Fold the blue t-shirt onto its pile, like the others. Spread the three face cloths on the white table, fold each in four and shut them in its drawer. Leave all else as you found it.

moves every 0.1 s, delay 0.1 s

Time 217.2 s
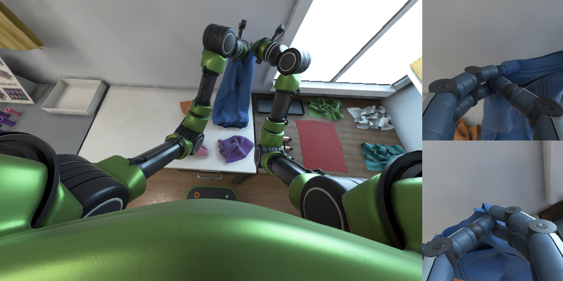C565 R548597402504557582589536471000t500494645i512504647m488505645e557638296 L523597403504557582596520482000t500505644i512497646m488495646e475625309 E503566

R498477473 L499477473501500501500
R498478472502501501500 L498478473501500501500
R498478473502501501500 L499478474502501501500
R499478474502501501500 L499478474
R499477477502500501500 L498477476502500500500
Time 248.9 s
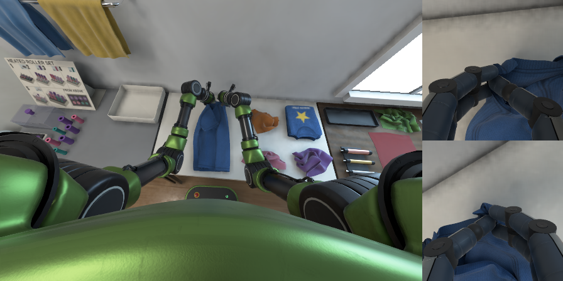C565 R519677399503588548589519459000t500495645i512505648m488505645e548646279 L493677400503587548597510476000t500504643i512497646m488496645e454642293 E503566

R501525516493500501500 L501525516492500501500
R501524515493500501500 L501525515493500501500
R501523514493500501500 L501524514493500500500
R501521512494500500500 L501521511494500500500
R501519510495500500500 L500519510495500500500
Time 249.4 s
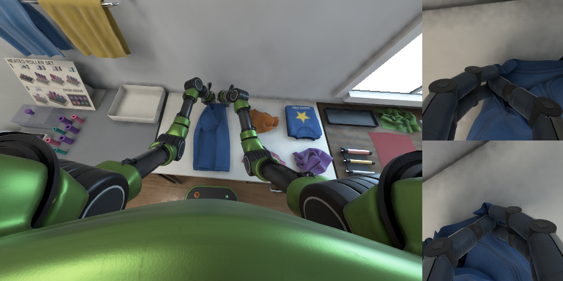C565 R519688406502593538589515457000t500495645i512505648m488505645e547641290 L494689407502593537597508475000t500504643i512497646m488496645e456634305 E503566

R501517508495500500500 L500516507496500500500
R501513507496500500500 L500513506496500500500
R500510505 L501510504
R500507503498500500500 L500507503498500500500
hold
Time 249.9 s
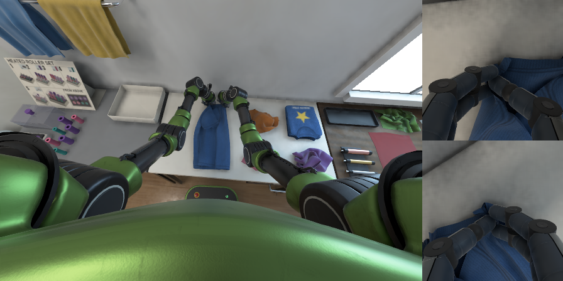C565 R520696409502595532589512456000t500495645i512505648m488505645e546636298 L494696411502595531597507475000t500504643i512497646m488496645e457627313 E503566

hold
L500500499
hold
R500500499
hold
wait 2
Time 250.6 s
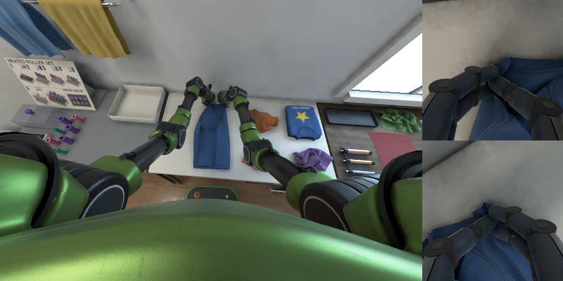C565 R520696410502595531589512456000t500495645i512505648m488505645e546635300 L494696411502595531597506475000t500504643i512497646m488496645e458626315 E503566

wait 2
Lt500482489i500516491m500514492
Lt500495496i500504496m500503497
Lt500512501i500488500m500488501
Lt500519503i500483501m500484502
Lt500520503i500480501m500482502
Lt500511502i500488501m500489501
Lt500503500i500495500m500496500
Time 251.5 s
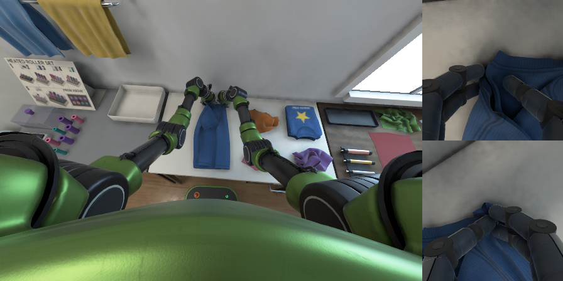C565 R520696410502595531589512456000t500495645i512505648m488505645e546635299 L494697411502595531597506475026t500523646i512480646m488480647e458626315 E503566

hold
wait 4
L500496499t500501500i500499500m500499500
L499493499
L498490498500499500500
L497487498
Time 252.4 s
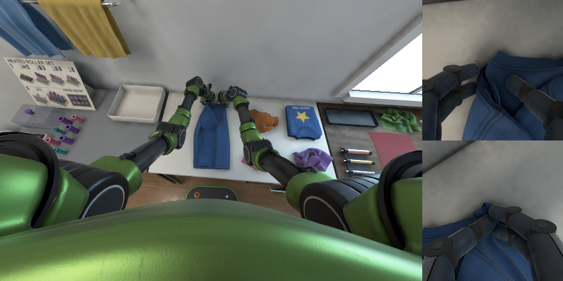C565 R520696410502595531589512456000t500495645i512505648m488505645e546635299 L494695411502595531597506475030t500524645i512477646m488477647e457626315 E503566

L496484497500498499500
L494482495500498500500
L492482491499496502500
L491483485498495506500
L489484475497493509500
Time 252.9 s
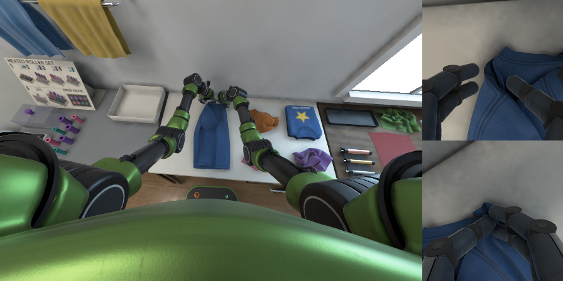C565 R520696410502595531589512456000t500495645i512505648m488505645e546635299 L491688409499595530597507479030t500524645i512477646m488477647e456629312 E503566

L487485465496493510500
L485486456496492511500
L485487451496492512500
L488491450495492512500
L491494452495493512500
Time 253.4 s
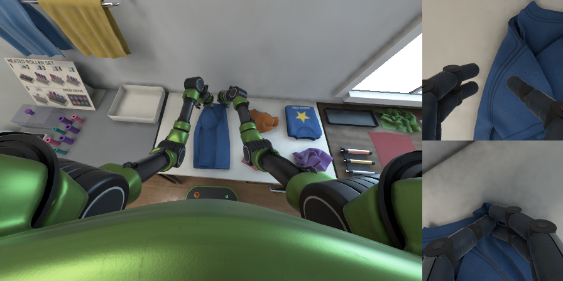C565 R520696410502595531589512456000t500495645i512505648m488505645e546635300 L485682392481595524597522489030t500524645i512477646m488477647e456638299 E503566

L494497457494494511500
L497500461494495510500
L499502464494496509500
L499504465494497508500
L498505466494497508500
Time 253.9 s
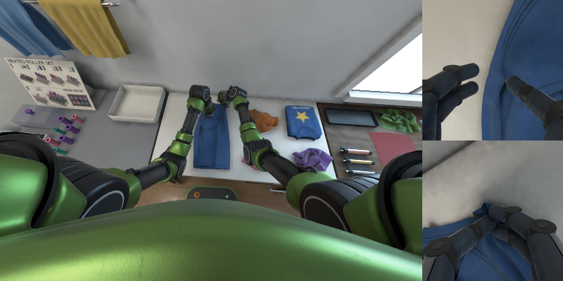C565 R520696410502595531589512456000t500495645i512505648m488505645e546635300 L482681373464592514593537495030t500524645i512477646m488477647e456644288 E503566

L499507469494497507500
L499508473495497506500
L499508478495498505500
L499506484497498504500
L500505488498499503500
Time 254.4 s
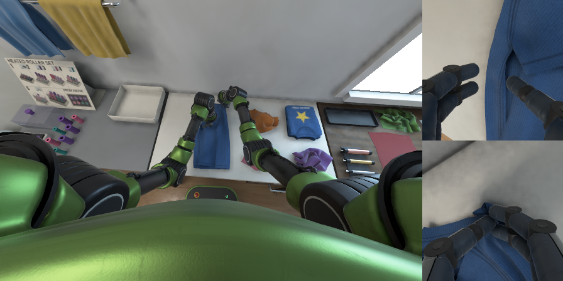C565 R520696410502595531589512456000t500495645i512505648m488505645e546635300 L481685361455589505589545495030t500524645i512477646m488477647e457646282 E503566

hold
L500501497499500501500
hold
hold
L500499499500502500500
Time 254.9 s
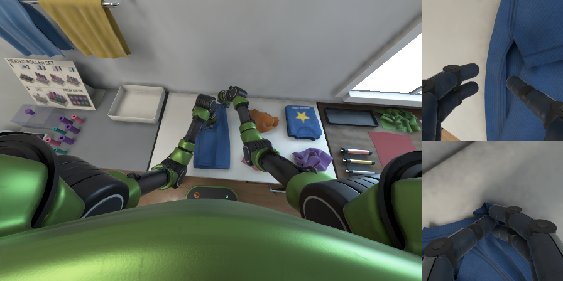C565 R520696410502595531589512456000t500495645i512505648m488505645e546635300 L481686359453588503588547495030t500524645i512477646m488477647e457646281 E503566

L500499499501504500500
L500499499502508500500
L500500499502511501500
L501500499502515501500
L501500500503517501500
